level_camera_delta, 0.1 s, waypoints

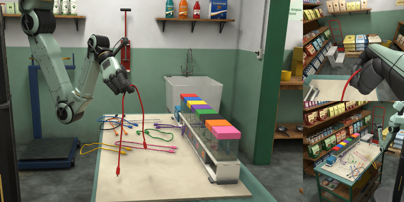R -63 238 1077, 63 77 -7, -11 0 -99, 0, tips 20 50 129, 25 61 130, 8 54 76, -14 52 67. Base. Camera 595, 0 24 97, 100 -2 0

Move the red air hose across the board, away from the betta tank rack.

R514508548501499500500t507527480i506474478m500499501r500500500 B500500500
